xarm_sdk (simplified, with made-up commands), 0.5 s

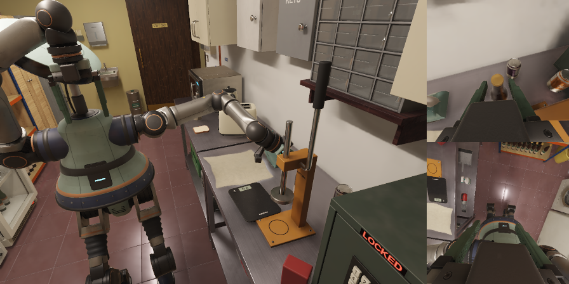R 280 53 452, 0 0 -100, 0 -100 0, 80. L 380 708 168, 26 74 -62, 95 -31 2, 48. Camera 946 169 668, -83 29 -48, 35 93 -6
right.set_servo_cartesian([279.7, 53.3, 452.0, -179.9, 0.0, -0.1])
right.set_gripper_position(850)
left.set_servo_cartesian([380.0, 708.1, 168.0, 178.3, -51.9, 73.0])
left.set_gripper_position(510)

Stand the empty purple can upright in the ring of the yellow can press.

right.set_servo_cartesian([279.9, 53.1, 452.2, -179.9, 0.0, -0.1])
left.set_servo_cartesian([381.0, 710.6, 165.6, 178.3, -51.8, 72.8])
left.set_gripper_position(255)
